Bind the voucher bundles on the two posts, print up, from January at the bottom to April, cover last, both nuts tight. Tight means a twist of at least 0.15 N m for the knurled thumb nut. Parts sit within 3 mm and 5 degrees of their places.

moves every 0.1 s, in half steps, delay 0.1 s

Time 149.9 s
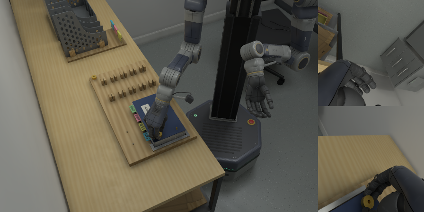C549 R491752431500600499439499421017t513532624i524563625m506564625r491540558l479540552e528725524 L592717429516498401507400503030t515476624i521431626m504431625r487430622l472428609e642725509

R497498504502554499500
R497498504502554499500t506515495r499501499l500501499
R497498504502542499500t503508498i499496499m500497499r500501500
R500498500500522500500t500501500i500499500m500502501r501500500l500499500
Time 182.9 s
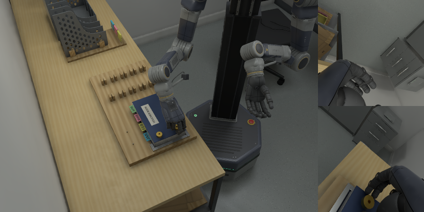C549 R509752439499600500564501423031t515524624i523570625m506569625r490540566l479539560e511722524 L592717429516498401506400503030t515476624i521431626m504431625r487430622l472428609e642725508

R500498500502388499500i500495500
R503498501502388499500t500504500i501500500m500496500
R503498501500410500500
R501498502500492500500i500498499m501500500l500500499
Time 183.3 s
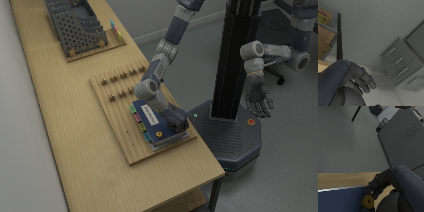C549 R509752439499600500600501494021t515529624i524566626m506565625r490540566l479539560e497710508 L592717429516498401506400503030t515476624i521431626m504431625r487430622l472428609e642725509

R502498504500570500500t500507498i499495499m500499499r500500498l500500498
R501498506500606500500t501512496i499492498m500496498r500500497l501500497
R503498505498612501500t502512496r500500497
R504498503498612501500t503512496i499493498m500494498r500500497l501501497
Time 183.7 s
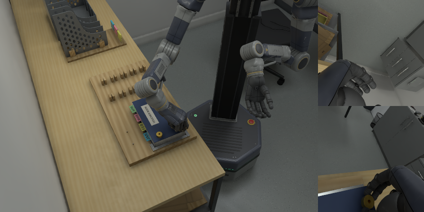C549 R509752439500600500585501448018t514532624i524564625m506565625r490540564l479539557e508720522 L592717429516498401506400503030t515476624i521431626m504431625r487430622l472428609e642725509

R503498501500612500500m500493498r500500497
R503498501500610500500t504511497r500500497l500500498
R503498501498608501500m500494498r500500497l500500498
R503498501499602503500t503512497l500500498
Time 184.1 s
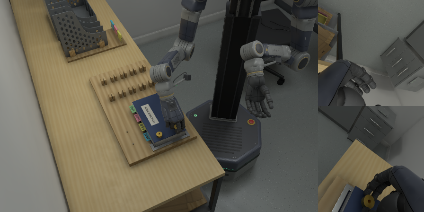C549 R509752439500600501519501402017t514532624i524564625m506564625r490540560l479540555e526726534 L592717429516498401506400503030t515476624i521431626m504431625r487430622l472428609e642725508

R503498501499596503500r500501497l500501498
R503498501499594503500
R503498501499592503500
R502498499498594501500i498493498r500501499l500501499
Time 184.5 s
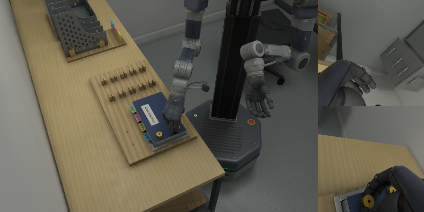C549 R509752439500600500449500414017t515532624i524564625m506564625r490541557l479541552e528726535 L592717429516498401507400503030t515476624i521431626m504431625r487430622l472428609e642725508

R502498499500600500500
R500498500500606500500t502508498i499495499m500497499
R500498500498610501500t500502500i500499500m500499500l500499500
R500498500498598501500t500499500i501501500m500501500r500499500l500499501
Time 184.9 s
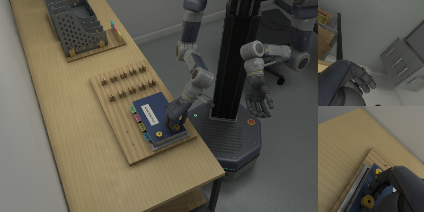C549 R509752439500600500404500472018t515531624i524564625m506564625r490542557l478542551e522723518 L592717429516498401506400503030t515476624i521431626m504431625r487430622l472428609e642725508

R501498502500556500500t500498500i500503500m500503500
R501498502t501498500i500504500m500504500
Rt501497500i500504500m500504500
Ri500502500m500502500
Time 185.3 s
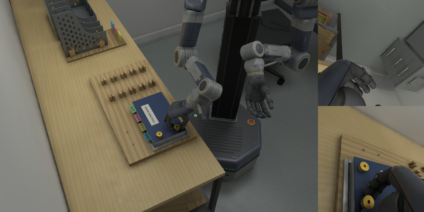C549 R509752439499600500400499507024t514528624i524567625m506567625r491541557l478541552e522721512 L592717429516498401507400503030t515476624i521431626m504431625r487430622l472428609e642725509

Rt500497500i500501500m500501500r500500503l500500502
Rm500501500r500499504l500500503
R500500500t500498500r500500507l500499503
R498502501i499501500l500500502
